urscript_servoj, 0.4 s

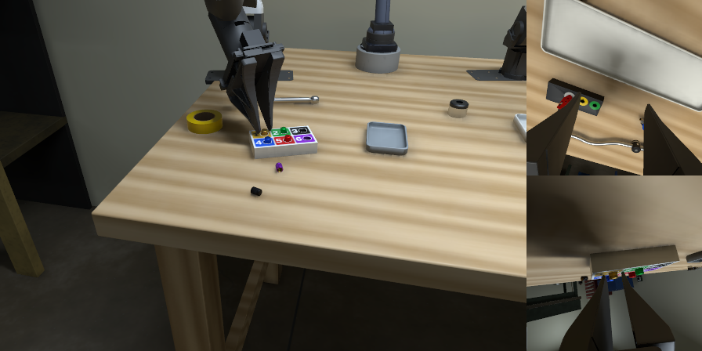R joints -3 -10 147 -3 64 -22, 387 -259 33, 67 40 -63, -50 86 1, 18. L joints -1 21 81 74 87 -1, 399 296 112, 7 -5 -100, 2 100 -5, 75. Camera 1003 -233 331, -84 -4 -54, -3 100 -1
servoj([-0.0558, -0.1769, 2.5740, -0.0579, 1.1205, -0.3840]) # right
rq_move(193) # right
servoj([-0.0096, 0.3626, 1.4209, 1.2900, 1.5220, -0.0217]) # left
rq_move(0) # left

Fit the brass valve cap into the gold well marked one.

servoj([-0.0323, -0.2174, 2.4082, 0.2193, 1.1743, -0.4001]) # right
rq_move(149) # right
